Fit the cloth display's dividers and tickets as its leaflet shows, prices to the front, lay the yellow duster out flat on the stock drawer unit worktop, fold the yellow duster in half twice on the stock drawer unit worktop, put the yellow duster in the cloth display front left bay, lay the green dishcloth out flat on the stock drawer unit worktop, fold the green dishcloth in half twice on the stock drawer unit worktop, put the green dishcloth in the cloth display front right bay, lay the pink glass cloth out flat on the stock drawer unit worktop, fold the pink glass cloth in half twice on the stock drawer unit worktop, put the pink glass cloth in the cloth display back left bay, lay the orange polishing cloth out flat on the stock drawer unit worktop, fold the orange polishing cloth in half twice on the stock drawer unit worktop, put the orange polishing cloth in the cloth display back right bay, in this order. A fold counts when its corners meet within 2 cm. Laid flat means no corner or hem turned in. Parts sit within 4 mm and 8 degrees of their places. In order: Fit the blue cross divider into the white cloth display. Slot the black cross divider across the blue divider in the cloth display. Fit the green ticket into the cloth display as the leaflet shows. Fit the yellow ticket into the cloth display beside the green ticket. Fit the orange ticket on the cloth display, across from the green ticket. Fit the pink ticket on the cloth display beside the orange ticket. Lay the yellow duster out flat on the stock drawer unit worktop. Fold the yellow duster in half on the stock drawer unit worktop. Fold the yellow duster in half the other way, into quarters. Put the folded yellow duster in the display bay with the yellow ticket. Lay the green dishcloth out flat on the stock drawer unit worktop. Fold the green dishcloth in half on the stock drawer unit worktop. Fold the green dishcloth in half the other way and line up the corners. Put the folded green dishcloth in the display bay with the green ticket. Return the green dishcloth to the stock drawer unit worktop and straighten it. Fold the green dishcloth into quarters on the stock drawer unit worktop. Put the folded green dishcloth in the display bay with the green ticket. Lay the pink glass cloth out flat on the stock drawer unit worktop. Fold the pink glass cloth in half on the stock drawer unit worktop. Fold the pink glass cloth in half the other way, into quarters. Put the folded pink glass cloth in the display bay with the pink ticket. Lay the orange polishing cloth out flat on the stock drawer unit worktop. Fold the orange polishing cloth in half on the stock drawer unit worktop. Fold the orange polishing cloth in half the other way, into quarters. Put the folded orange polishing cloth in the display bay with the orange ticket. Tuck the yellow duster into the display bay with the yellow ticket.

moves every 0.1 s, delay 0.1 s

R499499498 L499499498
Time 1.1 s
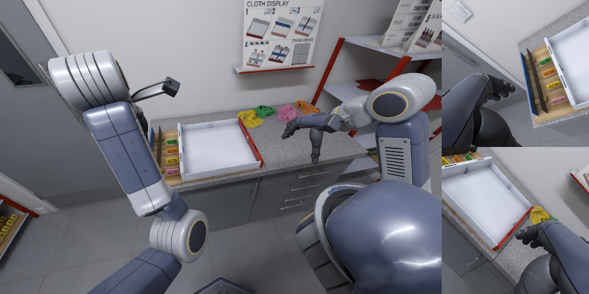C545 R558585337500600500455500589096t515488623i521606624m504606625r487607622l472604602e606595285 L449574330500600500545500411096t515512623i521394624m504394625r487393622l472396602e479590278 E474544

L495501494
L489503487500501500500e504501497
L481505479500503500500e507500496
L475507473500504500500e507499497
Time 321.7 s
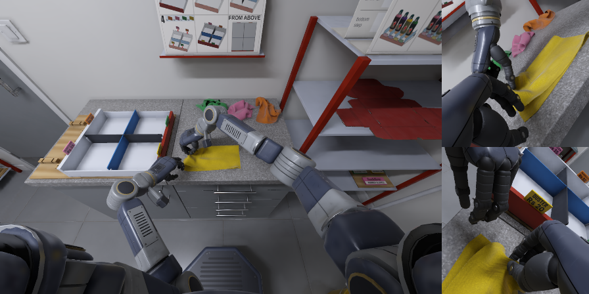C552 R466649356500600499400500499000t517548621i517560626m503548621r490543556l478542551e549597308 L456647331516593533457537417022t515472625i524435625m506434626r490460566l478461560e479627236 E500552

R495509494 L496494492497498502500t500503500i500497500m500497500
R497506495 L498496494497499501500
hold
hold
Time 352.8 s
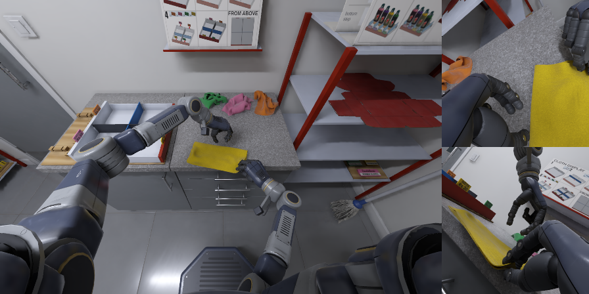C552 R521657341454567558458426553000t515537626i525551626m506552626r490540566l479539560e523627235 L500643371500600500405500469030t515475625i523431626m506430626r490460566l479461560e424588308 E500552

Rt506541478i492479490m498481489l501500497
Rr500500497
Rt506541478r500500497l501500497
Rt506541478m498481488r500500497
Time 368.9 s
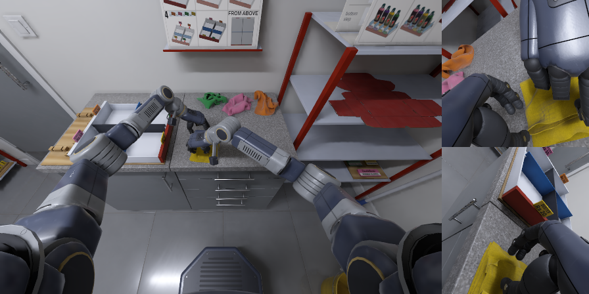C552 R477644356499596526401495516034t515523624i524571625m507572625r490540566l479539559e567607299 L473644382500600500402500482030t515476625i524431625m506431625r490460566l478461559e423586307 E500552

hold
R506499499498502503500 L499499498500498499500t500498500i500501500m500501500
R511499500497504506500t500507499i500497499m500497499r500500499 L498498497501496498500t500496500i500503500m500503500
R517499501496505509500t500503500i500497500m500497500r501500500 L496497496501494496500t501491498i500504499m500503499r500500499
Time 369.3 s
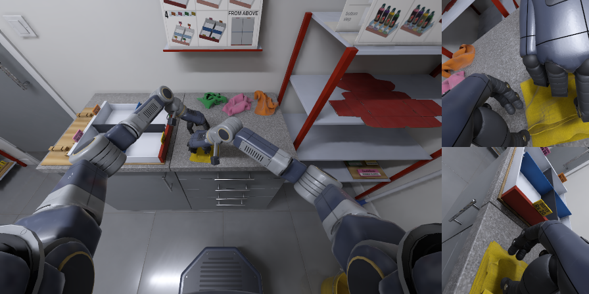C552 R479644356496597524402491519032t515524624i524570625m507571625r490540566l479539559e569609297 L473643381502600500402502479028t515474625i524432625m506432625r490460566l478461559e421588306 E500552

R521499500495505511500t500504500i500496500m500496500r501500500 L495496495501493495500t500496500i500503500m500503500r500500501
R522499500495506512500t500502501i500497501m500496501r500500501 L495497494502493495500t501494498i500503499m500503499r500500499
R520499501495506511500t500503500i500496500m500496500r499500500 L496497494502492494500t501487496i499506499m500506498r500500497l501500498
R514501501497504509500t500504500i500495500m500495500 L498499490502490493500t500501500i499500500m500501500r500499500l501500500
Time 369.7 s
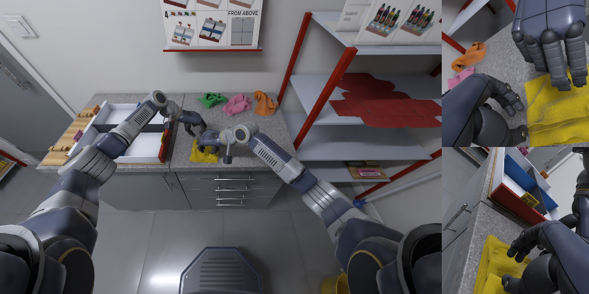C552 R486644356483597518406478528024t515528624i524567626m507566625r490540566l479539559e574613291 L471642380508600503405509470017t515468623i524436625m506435625r490460566l478461559e416591302 E500552

R508503501499503508500t500504499i500497499m500498499 L500500487504489493500t500494498i499503499m500503499r500500499l500500499
R504503501499502507500t501515496i499493498m499493498r500500498l500500498 L501500484504489493500t499506503i501500501m500500502r500500502l500500501e482519474
R504503501499502507500t500503500i500496500m500496500r501500500l501500500 L502500484504489493500t500501502i501502501m500503501l500500501e485518473
R505503501499502507500t500500501m500497501l500500501 L502500484504488493500t500502502m500503501e489520472
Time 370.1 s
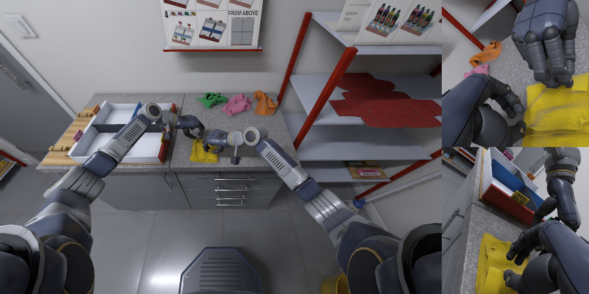C552 R489645357471594516411467533006t516538622i523559624m506559624r490540565l479539558e576618283 L472642374519597512414522454013t515466624i524438625m506438625r490460566l479461559e407601288 E500552

R505503501499503507500t499497502i501498501m500498501r500500501 L503501485504488493500t500497500i500504500m500505500e492521471
R505504501500503507500t500499500i500499500m500499500 L503503484504489492500t500495498i500502499m500502499e496521471
R504505500500502506500t501511497i499494498m500494498r499500498l500500498 L504505483504489493500t501484495i499508498m499506497r500500498l500500498
R502508500t500502500i500499500m500499500r499500500l501500500 L506511480504490494500t500497499i500501499m500502499r500500499l501500500
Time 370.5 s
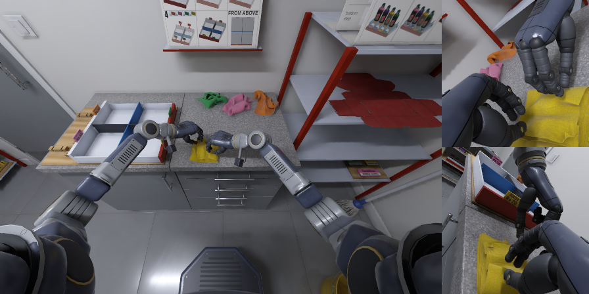C552 R491647358462591517416458536005t515537623i523557625m506557624r490540566l478539559e575621279 L473643368527594522427534441001t515459622i524442624m506443624r490460566l479461559e404610274 E500552

R501511499t500507498i499497499m500497499r500500499l501500499 L508516478504491495500t501490496i499506498m500506498r500500498l500500499
R500509499t501514494i499493497m499493497r500501498l500500498 L508515482503493496500t502483492i498509496m500510496r500500497l500500497
R500506499t499500500i500499500m500499500r501500500l500500501 L506509487502495497500t503480490i498510496m499510495l501500497
R500503499t501505498i500498499m500498499r500500499l500500499 L503504493t499509504i501497502m500496503r500500502l500500502
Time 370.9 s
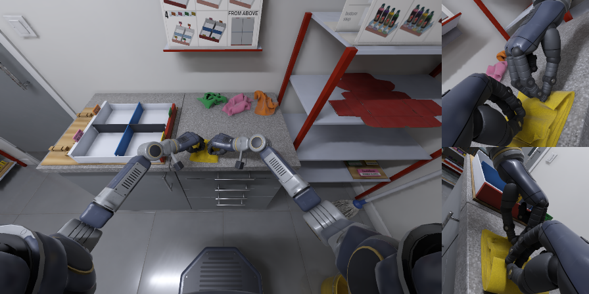C552 R491651359462591517417458536000t515545621i523553624m506553623r490541564l479539558e575622278 L476649362530591529436542436000t516453620i523446623m506448623r490460563l479461557e408618264 E500552

Rt502511496i499494498m500495498r500500497l501500498 Lt500503502i500499501m500499501r500500503l500500502
Rt500493503i501503502m500504502r500500502l500500501 Lt499510503i500498501m501495502r500500502
Ri500503502m500504502r500500502l500500502 Li500499501m500497501r500500501l500500501
Ri500503501l500500502 L500500499501500500500
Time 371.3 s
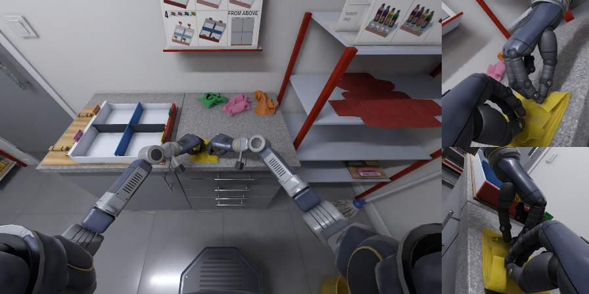C552 R491651359462591517417458536000t516542623i524555625m506554624r490540564l479539558e574622278 L477650360530591529437542435000t515460623i523444625m506445625r490460565l479461558e409620261 E500552

Ri500501500r500500501 Lt500502501
hold
R501500499
R501504499
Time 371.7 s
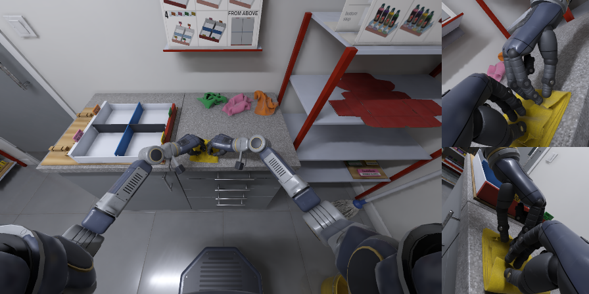C552 R491651358462591517417458536005t515537625i524557626m506557625r490540566l479539559e574622278 L476650361530590530437543435005t515463624i523443626m506443625r490460566l478461559e409621260 E500552

R500508499
R500508499
R500506499
hold
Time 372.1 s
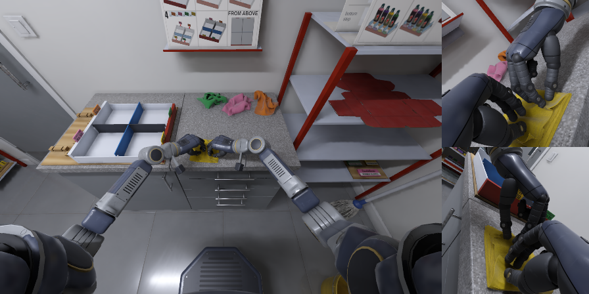C552 R491654359461591517417458536004t515537624i524556625m506557625r490540566l479539559e574623278 L476650361530590530437543435005t515463624i523443626m506443625r490460566l478461559e409621261 E500552

hold
hold
R500502499t500496501 L499503498
R500503499 L498507497
Rt499495501
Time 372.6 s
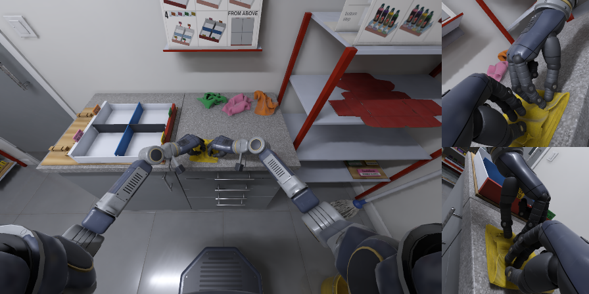C552 R491654359462591517417458536002t515539624i524557626m506557625r490540566l479539559e573623278 L476651360530590530437543435005t515463624i523443626m506443625r490460566l478461559e410621260 E500552

hold
Rt499494501 L500500499
R500503499
Rt499493501
Rt499493502 L500501499
Rt499492502 L500502499
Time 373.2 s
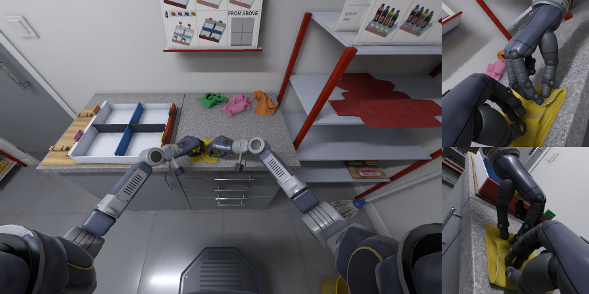C552 R491654359462591517417458536003t515539623i524557626m506557625r490540566l479539559e573623278 L476652360530590530437543435005t515463624i523443626m506443625r490460566l478461559e410621260 E500552

R500504499 L500502500
L500502500
R501503499t500491503 L498501499
L496501498
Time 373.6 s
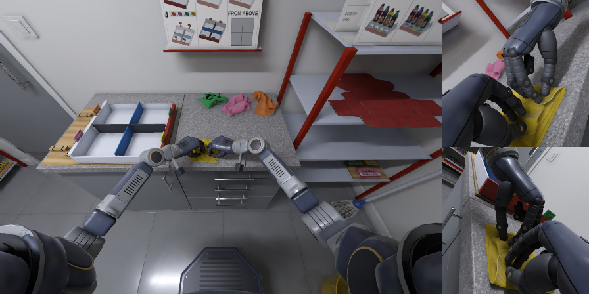C552 R491654359461591517417458536003t515539623i524557626m506557625r490540566l479539559e573623278 L476653360530590530437543435005t515463624i523443626m506443625r490460566l478461559e410621260 E500552

R500504499 L494501498
Rt499490502 L494501498
R500504499 L493501498
Rt499489502 L492501498
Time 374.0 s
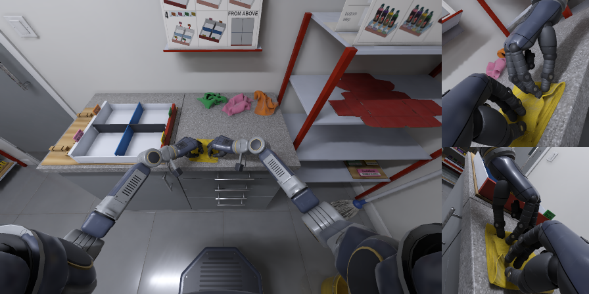C552 R491654359461591517417458536003t515539624i524557626m506557625r490540566l479539559e573623278 L473653360530590530437543435005t515463624i523443626m506443625r490460566l478461559e410622258 E500552

L491502498
L492502497
Rt499489502 L492500497i500501499
L493500498t499503501
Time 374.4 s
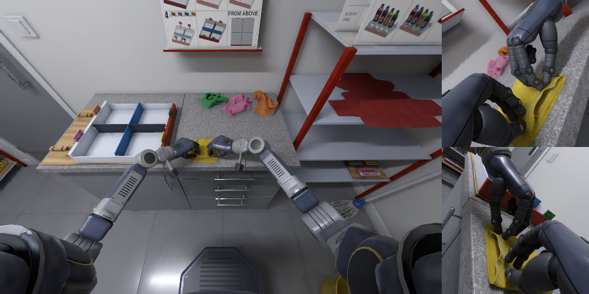C552 R491654359461591517417458536004t515538624i524557626m506557625r490540566l479539559e573623278 L470654359530590530437543435003t516461624i524442626m506443625r490460566l478461559e410622256 E500552

R501503499t499488502 L494500499
Rt499488503 L495500499t499504500
R501504499 L497500499t499504501
hold
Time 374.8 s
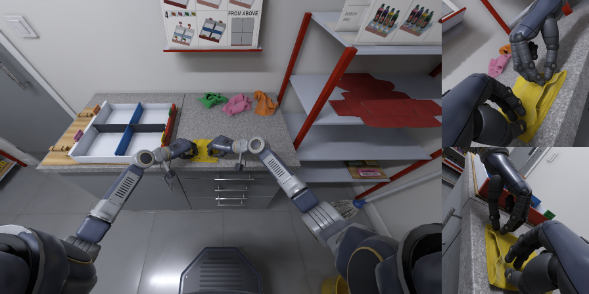C552 R491654359461591517417458536004t515537624i524557626m506557625r490540566l479539559e573623278 L467654358530590530437543435004t516462624i524443625m506443625r490460566l478461559e409622255 E500552

Lt499504501
R501504499
Rt499488502
L500497499
L500494499500500501500
Rt499488502 L500490500t499503501
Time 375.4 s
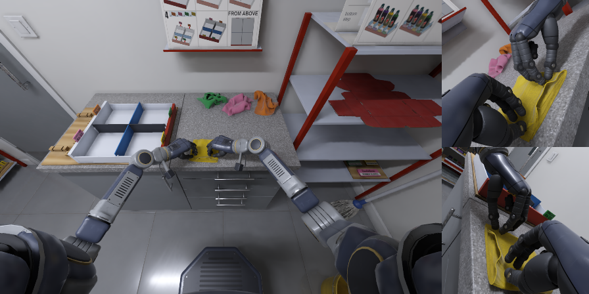C552 R491654359461591517417458536005t515537624i524557626m506557625r490540566l479539559e573623278 L467653358530591530437542435006t515465625i524443625m506443625r490460566l478461559e409622255 E500552

L501488501499500501500t500502500i500497501m500497500
L501487503497502503500t500500499
Rt500488502 L502487505495503505500t500502499i500496500m500496500
L503487506494502506500t500503500i500496500m500496500
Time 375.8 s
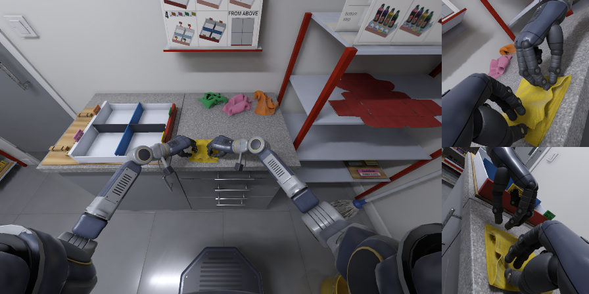C552 R491654359461591517417458536005t515537624i524557626m506557625r490540566l479539559e574623278 L467648359527593527434538435011t515466624i524441626m506441625r490460566l478461559e405618261 E500552

L503488505494502507500i500496500m500496500
L502489504495502506500t500503500i500497500m500497500
L501493503497502504500
L501496501
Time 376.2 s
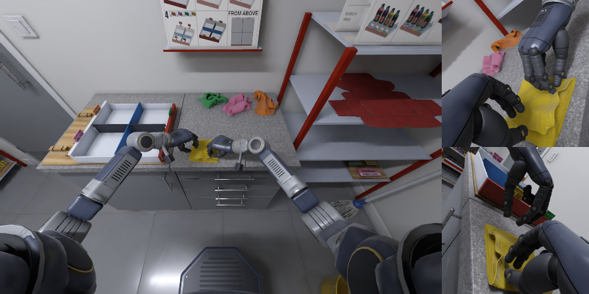C552 R491654359461591517417458536005t515537624i524557626m506557625r490540566l479539559e574623278 L467644361519596518429526435018t514470624i524436625m506436625r490460566l478461559e402611269 E500552

hold
Rt499488502 L501499499500500500500
hold
R502503498 L501500499t501499500
R502501498 L502501498501497499500t501494499i500502499m500502499
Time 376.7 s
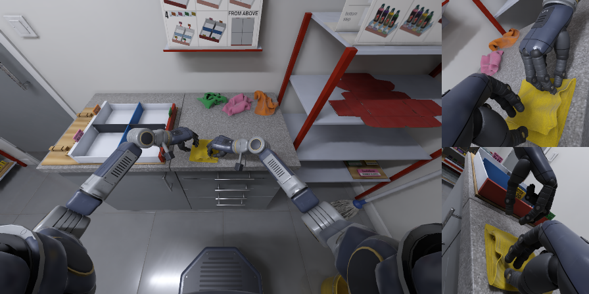C552 R491654359461591517417458536005t515536624i524557626m506557625r490540566l479539559e574623278 L467643361519597517429525435020t514471624i524436625m506436625r490460566l478461559e402611270 E500552

R502498498 L504502497503494497500t500497500i500503500m500503500
R502495499 L506503496504491496500t501494498i500503499m500503499e506512485
R502493498t500502500i500498500m500499500 L508503495505489496500t502485495i499507498m500507497r500500497l501499498
R502494496t501512497i499496499m500497499r500500498l500500499 L509503494505488497500t500501500i500499500m501500500r500500501l501500500
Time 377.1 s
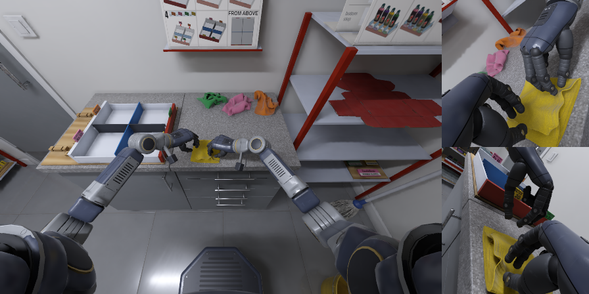C552 R491652359462591517417458536013t514528626i524557626m506557625r490540566l479539559e574623278 L469645360521595523437531429011t515465623i524439624m506439624r490460566l478461559e405616263 E500552

R502497494500499501500t501508499i500500499m500501500r499500500l500500501 L510504494504488497500t500495499i499503500m500503500r500500499l500500499
R503498493500498501500i500502500r500500501l500500501 L510504495504487497500t499507503i501498502m500499502r500500502l500500501
R503498493m500502501r500500501 L510505495504487498500t499502502i501502501m500502501l500500501
R503499493500499500500 L510505495504487498500t500503501i500499500m500500501
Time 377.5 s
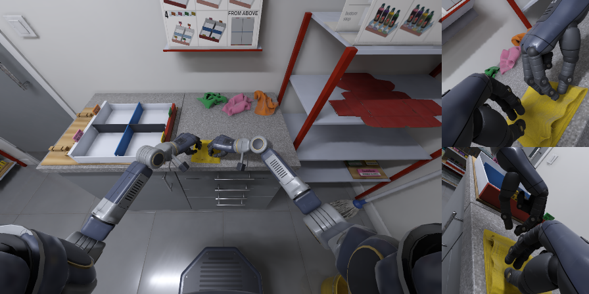C552 R492651356461591516416458535005t515537624i524556625m506557625r490540566l478539560e575623276 L473646359520592533453539421006t516462623i523441625m506441625r490460565l479461559e417626253 E500552

R502500493500498500500 L510506495504487498500t501488497i499506498m500506498r500500498l500500499
R502502494 L510507495504489499500t500496499i499503499m500502499r500500499l501500500
R501505496 L510508495503491499500t501488496i499507498m499506497r500499498l500500498
R500505498 L507507496502494499500t499506502i501498501m500498501r500500501l500500501
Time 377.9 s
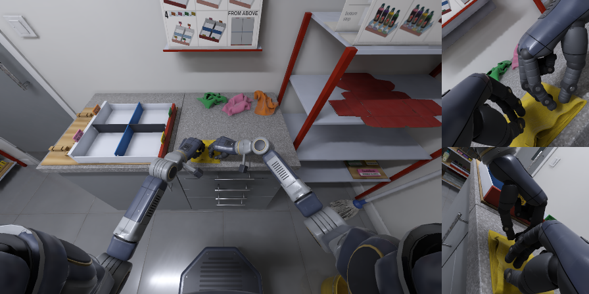C552 R493652354460591515416458533006t515537625i524557625m506557626r490540566l478539560e574624274 L477649358516590542469545416000t516457622i523445624m506445624r490460565l479461559e435633243 E500552

R500503499 L505505497502496500500t500499500i500499500m500501500r499500500l500500499
Lt501492497i499503499m500504499r500500498l500500498
R500500499 L500501498t500505501i500499501m500498501r500500501l500500501
Lt499507502
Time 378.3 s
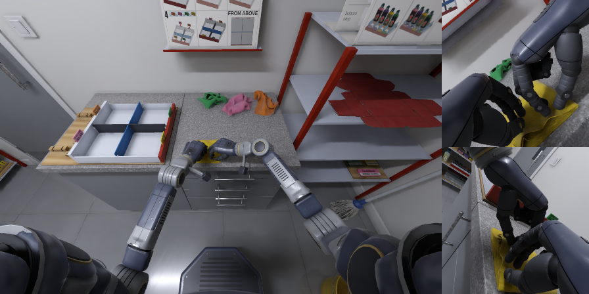C552 R493653354460591515416458533005t515537625i524557625m506557626r490540566l478539560e574625274 L479651357514589544474546415000t516455622i523445624m506447623r490460564l479461557e441634240 E500552

Li501498501
hold
Rt499500500
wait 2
L499500499
hold
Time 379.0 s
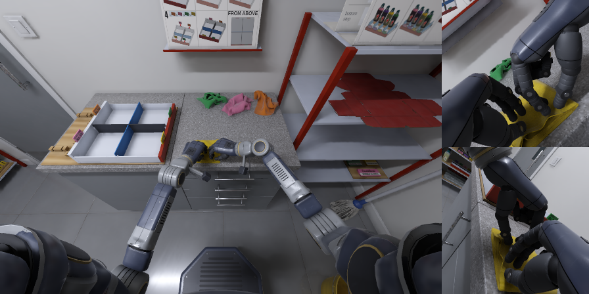C552 R493653354461591515416458533005t515537625i524557625m506557626r490540566l478539560e574625274 L479651357514589544473546415005t515463624i524443625m506443625r490460566l478461560e441634240 E500552

hold
Rt500500499
R500501499
R500505499
R500507499t500499501
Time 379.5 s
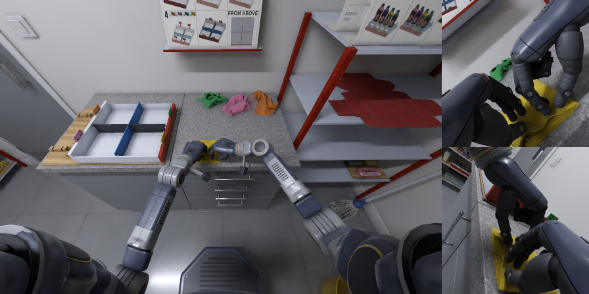C552 R493654354461591515416458533005t515538624i524557625m506557626r490540566l478539560e574625274 L479651357514589544473546415005t515463624i524443625m506443625r490460566l478461560e441634240 E500552

R500506499
hold
Rt500494502
R499504499t500492502
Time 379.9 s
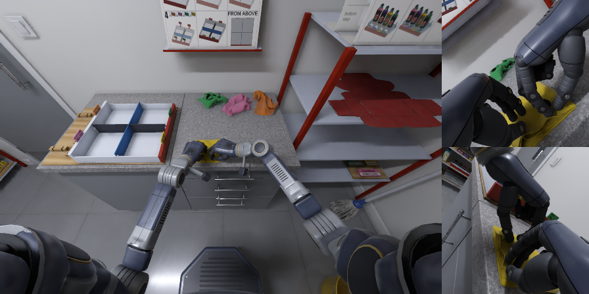C552 R493655354460590516416457533000t515542623i524557625m506557626r490540566l478539560e574625274 L479651358514589544473546416005t515463624i524443625m506443625r490460566l478461560e441634241 E500552

Rt500491502
Rt500490503
Rt499490503
Rt499489503
Rt499488503 L500501499
Rt499487503 L501503498
L502505497
Rt499486503 L501505497
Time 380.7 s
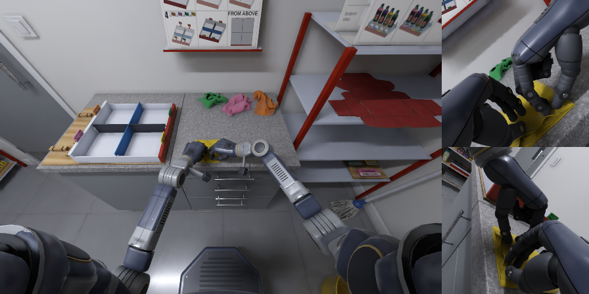C552 R493654354460590516416457533002t515540624i524557625m506557626r490540566l478539560e574625274 L479653357514589544473546415005t515463624i524443625m506443625r490460566l478461560e443634240 E500552

Rt499486503 L500504498
Rt499485503
Rt499484503 L499501499500501500500
L496502499500503500500
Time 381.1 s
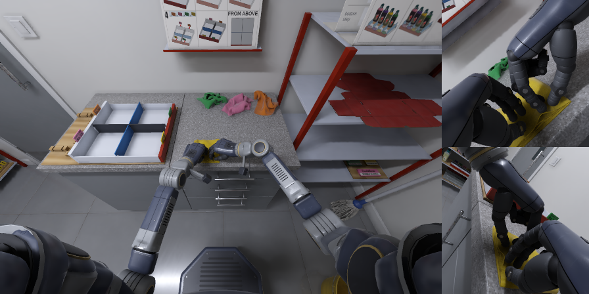C552 R493654354460590516416457533002t515540624i524557625m506557626r490540566l478539560e574625274 L480654357514589544473547416004t515463624i524443625m506443625r490460566l478461560e446634238 E500552

Rt499484503 L494502499499505500500t501501501
R500504498t500483503 L493502499499506500500t500502501
L491501499499506501500t500503501
Rt500483503 L490501500499507501500t499505501
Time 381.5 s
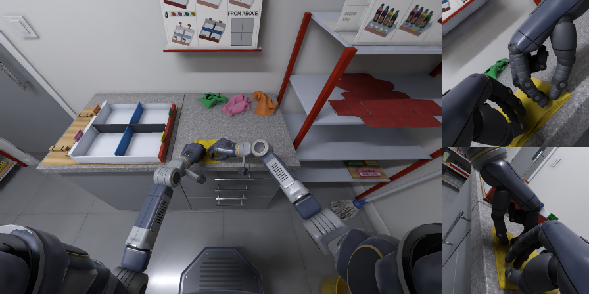C552 R493654354460590516416457533004t515538624i524557625m506557626r490540566l478539560e574625274 L477654357517589542467546417002t517460624i524443625m506443625r490460566l478461560e441634240 E500552

R501505499 L490501500499508500500t497506501
L490501499499508500500
Rt500483503 L489501499499507501500t496507502
L490501500499508501500t495508502
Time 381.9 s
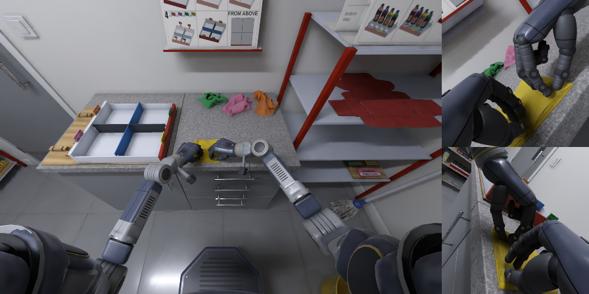C552 R493654355460590516416457533004t515538624i524557625m506557626r490540566l478539560e574625274 L473654356521590538456544422002t517460624i524443625m506443625r490460566l478461560e424630245 E500552

Rt499483503 L490501500499508501500
L489502500500508501500t495508502
L489502500500508501500t494509502
R501505498t499482503 L489501500499507501500t494510502
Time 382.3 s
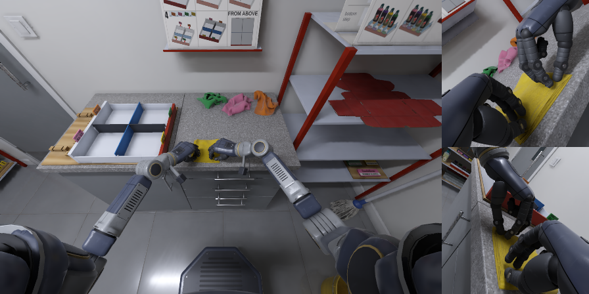C552 R493654355460590516416457533005t515538624i524557625m506557626r490540566l478539560e574625274 L469654356525590535447543427002t516460624i524443625m506443625r490460566l478461560e411624249 E500552

L490501500499507501500t494511502
L491502500499506500500
L493502500499504500500t495511502
L497502500500502501500
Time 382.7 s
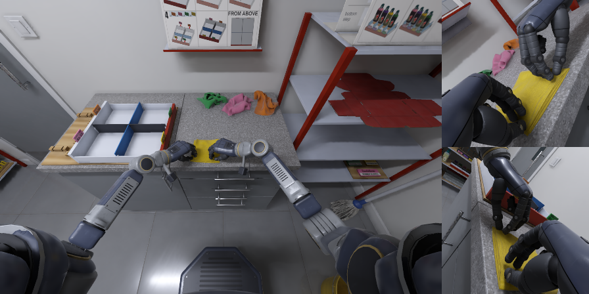C552 R492654354460590516416457533005t515537624i524557625m506557626r490540566l478539560e574625274 L466654356528591531441542432003t516461624i524443625m506443625r490460566l478461560e406620252 E500552

Lt495512502
Rt499482503 Lt495513502
hold
L497500500t494513502
L496497500t494514502
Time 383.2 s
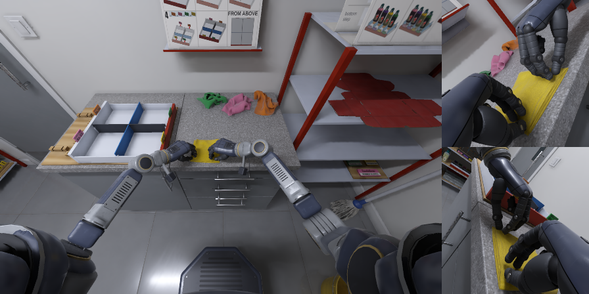C552 R492654354460590516416457533005t515537624i524557625m506557626r490540566l478539560e574625274 L466654356528591531440542432003t516461624i524443625m506443625r490460566l478461560e406620252 E500552

L496492501500501500500
R501505499 L498488501500502500500t500503500
L500487503498503502500t503497499i500497500m500497500
R502505498t500484502 L502487507496503505500t504493499
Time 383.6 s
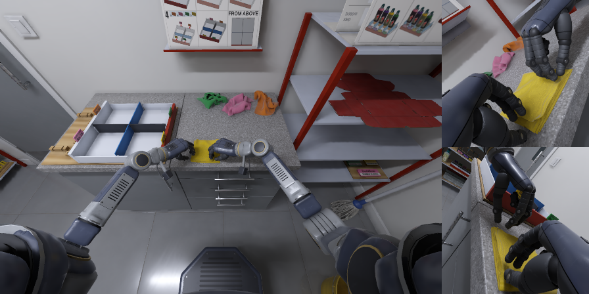C552 R493654354460590516416457533006t515536625i524557625m506557626r490540566l478539560e574625274 L465650357528591530438540433015t511472625i524442625m506443625r490460566l478461560e403618255 E500552

L505488510494504506500t503497499i500495500m500494500
Rt500485502 L505488511494504506500t502499499i500496500
Rt500486502 L504490509495504506500t501502499i500496500m500496500
R501504498t500487502 L504492506496503504500t501502500
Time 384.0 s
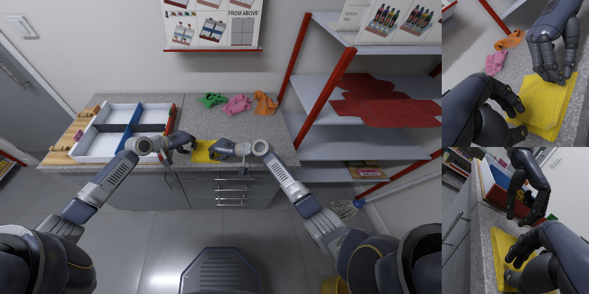C552 R493654354460590516416457533007t515535624i524557625m506557626r490540566l478539560e574625274 L466645361520596520430528434017t515469624i524437625m506437625r490460566l478461560e399610267 E500552

L503495503498502502500
Rt500488502
Rt500489502 L500499500500500501500
Rt500490502 L500499499
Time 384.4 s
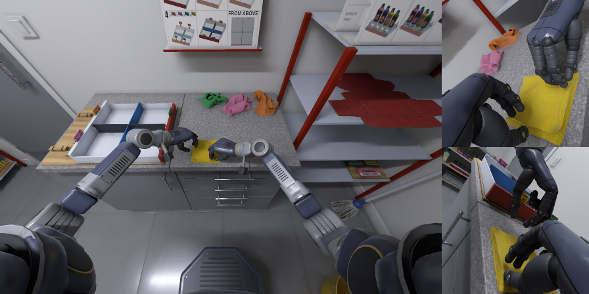C552 R493653354460590516416457533008t515534624i524557625m506557626r490540566l478539560e574625274 L466644362519597517429526435020t515471624i524436625m506436625r490460566l478461560e399608270 E500552

hold
Rt500491502
hold
Rt500492502
L502500500
Rt499492502
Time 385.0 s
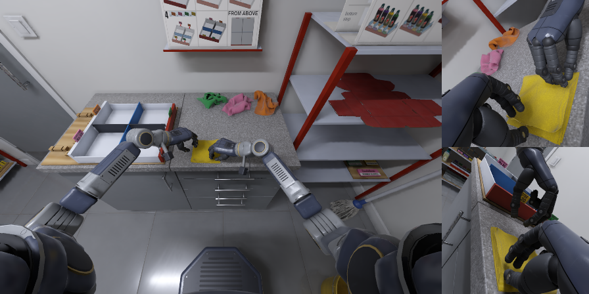C552 R493654354460590516416457533007t515535624i524557625m506557626r490540566l478539560e574625274 L466644362518597517429525435020t515471624i524436625m506436625r490460566l478461560e399608270 E500552

Rt499492502 L501499500
Rt499493502
hold
L501500499t500498500i500502500m500502500
R500505499t500493501 L503503497502499498500t500493498i500503499m500502499r500500499l501500499
L505507495504498496500t500497500i500503500m500502500r499500500l501500500
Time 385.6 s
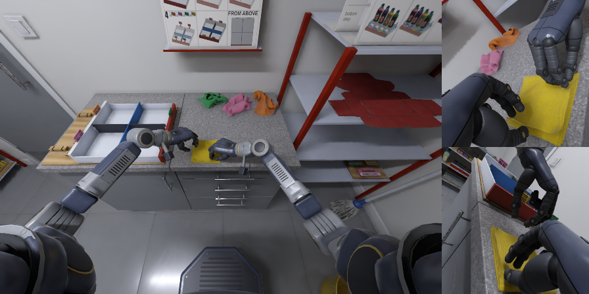C552 R493654354460590516416457533006t515536625i524557625m506557626r490540566l478539560e574625274 L467644362519597518429526435018t515470624i524437625m506437625r490460566l478461560e399609270 E500552

R500504499 L508510493505497494500t500497500i500504500m500504500r499500500
L510511491506497493500t500499501m500503501r500500501
L509512490506498494500t500497500i500504500m500504500
L507513490505498496500t500496499i500502499m500501499r501500500
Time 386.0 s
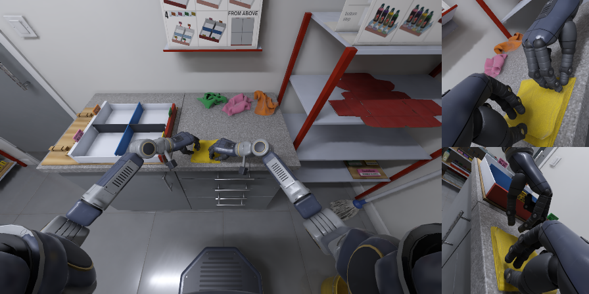C552 R493654354460590516416457533006t515536624i524557625m506557626r490540566l478539560e574625274 L470649359526593526434537434010t515466624i524441625m506440625r490460566l479461560e404617260 E500552

L505510492503499497500t501485495i499507498m500507497r500500497l500500498
L503507494t500497499i500501500m500501500r500500499l500500499
Rt499494502 Lt501489496i499505498m500505498r500500498l500500498
L500501498t499507503i500498501m500498502r500500501l500500501
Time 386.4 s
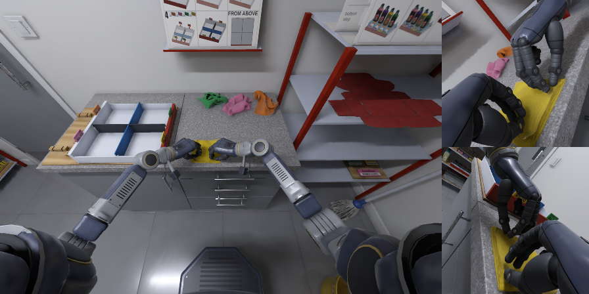C552 R493654354460590516416457533006t515536624i524557625m506557626r490540566l478539560e574625274 L472653356529591530436542435000t515457622i523445624m506445624r490460565l479461558e407620256 E500552

R500505498t499494501 Lt500498500i499502500m500502500r500499500l501500500
Lt502489496i499506498m499506498r500499498l500499498
R500504499 Lt500504502i501498501m500499501r500500501l500500501
L500502499t500507502
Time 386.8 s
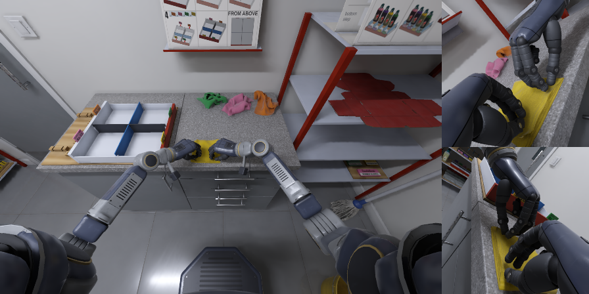C552 R493654354460590516416457533005t515537624i524557625m506557626r490540566l478539560e574625274 L472653356529591530436542435000t515456622i523447624m506447624r490459564l479461558e407620256 E500552

R500504499 L500505499l500500502
L500505499l500500501
L499503499m500499500
L497503498t500503501
